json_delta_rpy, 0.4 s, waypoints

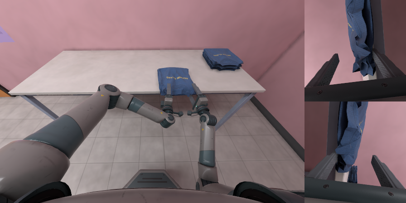R 692 -295 825, 100 9 -3, 3 0 100, 90. L 689 -118 827, 99 -12 -2, -2 0 -100, 90. Base. Head 0 49. Camera 133 -1 1340, 66 0 -75, 0 -100 0

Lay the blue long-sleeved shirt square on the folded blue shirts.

{"right": {"position": {"x": 0.0, "y": 0.1, "z": -0.2}, "grip": 0.39}, "left": {"position": {"x": 0.0, "y": -0.3, "z": 0.2}, "rotation": {"roll": 0.1, "pitch": 0.2, "yaw": -0.1}, "grip": 0.39}, "base": {"forward": -0.1, "left": 0.4, "turn_left": 0.0}}
